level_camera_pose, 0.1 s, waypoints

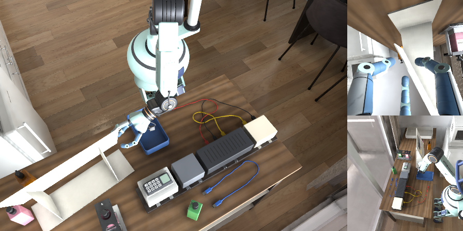R -223 1044 515, -77 46 -45, 15 -56 -81, 50, tips 0 -33 147, 28 17 147, -28 17 147. Base. Camera 1190, 0 86 51, 100 0 0
R444761379423546455515444419050t500500500i500500500m500500500 B500500500

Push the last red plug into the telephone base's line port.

R449759381423546455514444419050
